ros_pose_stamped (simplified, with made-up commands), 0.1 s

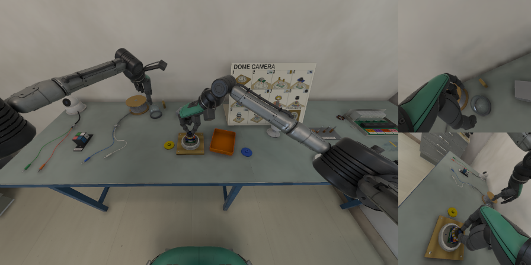R 563 35 796, 1 0 -100, 27 96 0, 0, tips 15 36 124, 16 59 126, 6 44 74, -10 40 66, -22 39 59. L 758 233 820, 0 0 -100, -97 -25 0, 47, tips 15 -4 123, 15 -89 124, 6 -44 74, -10 -40 66, -21 -39 59. Base. Head 0 32. Camera 203 0 1175, 67 0 -74, 0 -100 0
right_pose: {position: {x: 0.5627, y: 0.0347, z: 0.7957}, orientation: {x: 0.136, y: 0.991, z: 0.000, w: 0.006}}
right_gripper: {position: 0.0002}
right_thumb: {thumb_x: 0.0151, thumb_y: 0.0360, thumb_z: 0.1240}
right_index: {index_x: 0.0156, index_y: 0.0589, index_z: 0.1261}
right_middle: {middle_x: 0.0061, middle_y: 0.0435, middle_z: 0.0744}
right_ring: {ring_x: -0.0097, ring_y: 0.0399, ring_z: 0.0658}
right_little: {little_x: -0.0215, little_y: 0.0391, little_z: 0.0593}
left_pose: {position: {x: 0.7583, y: 0.2330, z: 0.8200}, orientation: {x: -0.790, y: 0.613, z: 0.000, w: 0.001}}
left_gripper: {position: 0.0470}
left_thumb: {thumb_x: 0.0153, thumb_y: -0.0042, thumb_z: 0.1231}
left_index: {index_x: 0.0151, index_y: -0.0889, index_z: 0.1235}
left_middle: {middle_x: 0.0060, middle_y: -0.0435, middle_z: 0.0741}
left_ring: {ring_x: -0.0096, ring_y: -0.0399, ring_z: 0.0660}
left_little: {little_x: -0.0209, little_y: -0.0386, little_z: 0.0593}
base: {forward: 0.0000, left: 0.0000, turn_left: 0.000}
head: {pan: -0.001, tilt: 0.563}

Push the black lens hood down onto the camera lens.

right_pose: {position: {x: 0.5626, y: 0.0347, z: 0.7937}, orientation: {x: 0.136, y: 0.991, z: 0.000, w: 0.006}}
right_gripper: {position: 0.0006}
right_thumb: {thumb_x: 0.0150, thumb_y: 0.0362, thumb_z: 0.1239}
right_index: {index_x: 0.0154, index_y: 0.0596, index_z: 0.1263}
right_middle: {middle_x: 0.0061, middle_y: 0.0435, middle_z: 0.0747}
right_ring: {ring_x: -0.0098, ring_y: 0.0403, ring_z: 0.0658}
right_little: {little_x: -0.0213, little_y: 0.0394, little_z: 0.0591}
left_pose: {position: {x: 0.7583, y: 0.2330, z: 0.8197}, orientation: {x: -0.790, y: 0.612, z: 0.001, w: 0.000}}
left_gripper: {position: 0.0469}
left_thumb: {thumb_x: 0.0152, thumb_y: -0.0038, thumb_z: 0.1238}
left_index: {index_x: 0.0151, index_y: -0.0888, index_z: 0.1241}
left_middle: {middle_x: 0.0060, middle_y: -0.0435, middle_z: 0.0742}
left_ring: {ring_x: -0.0096, ring_y: -0.0398, ring_z: 0.0660}
left_little: {little_x: -0.0214, little_y: -0.0388, little_z: 0.0588}
